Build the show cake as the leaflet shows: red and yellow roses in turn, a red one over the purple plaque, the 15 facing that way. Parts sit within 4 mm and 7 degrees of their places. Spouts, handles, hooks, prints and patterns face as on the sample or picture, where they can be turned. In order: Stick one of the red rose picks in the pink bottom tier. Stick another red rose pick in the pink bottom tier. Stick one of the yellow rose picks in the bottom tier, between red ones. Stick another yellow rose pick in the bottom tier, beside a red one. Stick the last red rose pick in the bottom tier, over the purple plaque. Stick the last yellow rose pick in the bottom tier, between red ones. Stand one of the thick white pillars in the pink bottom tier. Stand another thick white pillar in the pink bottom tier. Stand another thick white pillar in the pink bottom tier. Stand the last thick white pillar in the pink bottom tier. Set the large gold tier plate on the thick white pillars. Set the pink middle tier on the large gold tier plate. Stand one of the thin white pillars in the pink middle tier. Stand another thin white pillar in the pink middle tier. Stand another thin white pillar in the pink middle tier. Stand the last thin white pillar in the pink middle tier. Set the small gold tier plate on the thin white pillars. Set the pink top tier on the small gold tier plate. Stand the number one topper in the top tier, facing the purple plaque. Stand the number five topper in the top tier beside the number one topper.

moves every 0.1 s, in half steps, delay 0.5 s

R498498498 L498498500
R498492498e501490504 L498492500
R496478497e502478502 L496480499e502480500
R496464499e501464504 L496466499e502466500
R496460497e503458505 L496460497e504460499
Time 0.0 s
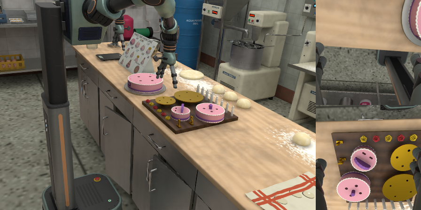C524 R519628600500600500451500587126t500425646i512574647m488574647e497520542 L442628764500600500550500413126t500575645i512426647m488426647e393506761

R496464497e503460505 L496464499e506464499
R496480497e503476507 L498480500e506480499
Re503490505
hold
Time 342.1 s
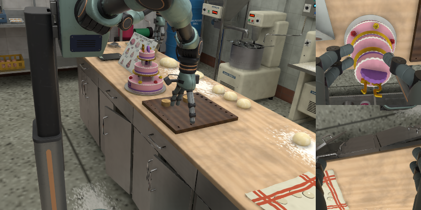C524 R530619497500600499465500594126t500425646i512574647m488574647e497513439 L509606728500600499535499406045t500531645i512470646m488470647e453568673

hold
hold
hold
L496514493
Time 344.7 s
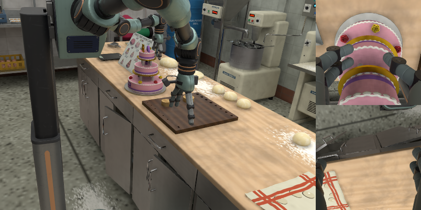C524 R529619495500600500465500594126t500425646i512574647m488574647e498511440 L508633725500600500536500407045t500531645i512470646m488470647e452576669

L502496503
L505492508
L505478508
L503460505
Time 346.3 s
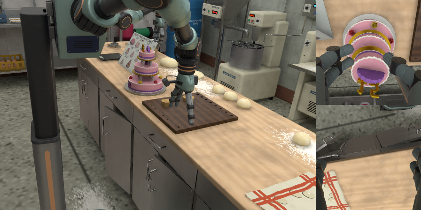C524 R529619495500600500465500594126t500425646i512574647m488574647e498511440 L508607726500600500535500407045t500531645i512470646m488469647e454568671

L515500471m500498500
L527502457
L535504444
L546506430
L553506423
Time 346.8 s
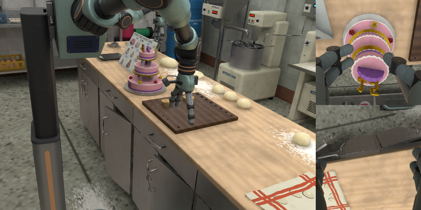C524 R529619495500600500465500594126t500425646i512574647m488574647e498511440 L508607726500600500535500407046t500532645i512469646m488469647e454568671

L555508420
L554506421
L552506422
L552506422
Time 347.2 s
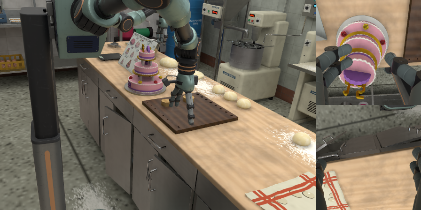C524 R529619495500600500465500594126t500425646i512574647m488574647e498511440 L514608717500600500535500406050t500534645i512467646m488468647e457571668

L546506430
L539504439
L529502456
L518502469
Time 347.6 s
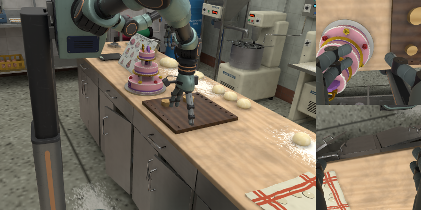C524 R529619494500600500465500594126t500425646i512574647m488574647e498511440 L527609701500600500535500406050t500534645i512467646m488468647e464575659

L507500486
hold
L496498500
hold
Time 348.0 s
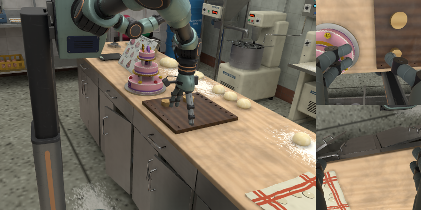C524 R529619494500600500465500594126t500425646i512574647m488574647e498511440 L538611685500600500535500406050t500534645i512467646m488468647e471576649

hold
hold
hold
hold
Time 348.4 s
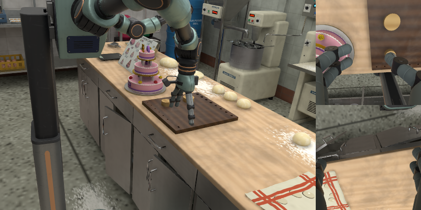C524 R529619494500600500465500594126t500425646i512574647m488574647e498511440 L541611681500600500535500406050t500534645i512467646m488468647e473575646

hold
hold
hold
hold
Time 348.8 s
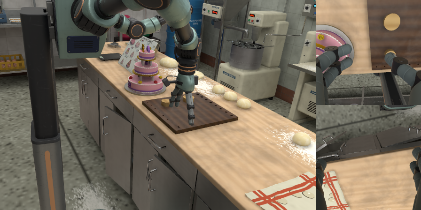C524 R529619494500600500465500594126t500425646i512574647m488574647e498511440 L541612681500600500535500406050t500534645i512467646m488468647e473575646

hold
hold
hold
hold
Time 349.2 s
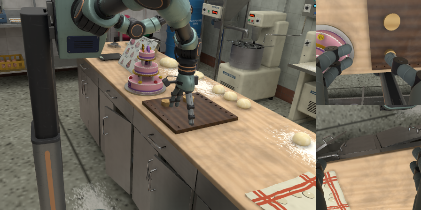C524 R529619494500600500465500594126t500425646i512574647m488574647e498511440 L541612681500600500535500406050t500534645i512467646m488468647e473575646

done
